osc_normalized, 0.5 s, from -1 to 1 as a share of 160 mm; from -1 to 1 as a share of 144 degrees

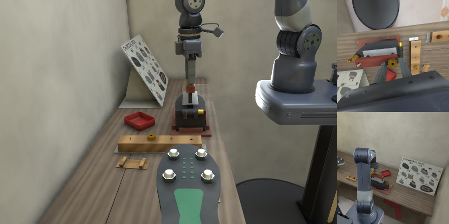R 440 158 193, -1 0 -100, -18 98 0, 35. Base. Camera 452 925 412, 7 -91 -40, -100 -7 -4

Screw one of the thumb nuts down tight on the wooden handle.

[0.001, 0.001, -0.002, -0.004, 0.000, -0.327, 1.00, 0.000, 0.000, 0.000]
